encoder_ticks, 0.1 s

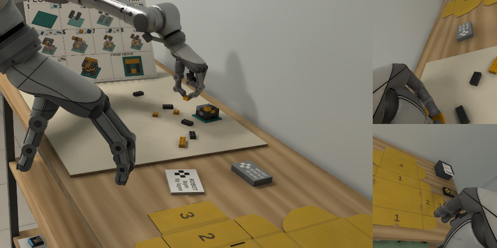R joints 62 110 -49 117 -86 61 -148, 493 -400 280, 0 0 -100, 100 0 0, 104, tips 9 -10 133, 25 112 135, 7 113 135, -11 113 131. L joints 45 83 -52 106 86 -43 6, 639 428 82, -1 -4 -100, -88 47 -1, 1, tips 18 -38 122, 19 -64 124, 7 -47 71, -11 -45 63. Torso joints 670. Base. Camera 619 -997 598, 2 92 -39, 100 2 8
2748,3297,1494,3383,1066,2738,366,104,9,-10,133,25,112,135,7,113,135,-11,113,131,2561,2997,1455,3251,3027,1556,2114,1,18,-38,122,19,-64,124,7,-47,71,-11,-45,63,670,0,0,2048

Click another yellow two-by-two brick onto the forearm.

2748,3300,1494,3384,1068,2737,365,104,9,-10,133,25,112,135,7,113,135,-11,113,131,2629,2896,1486,3031,3237,1424,1753,0,18,-45,120,21,-55,120,7,-47,69,-11,-46,60,670,0,0,2048
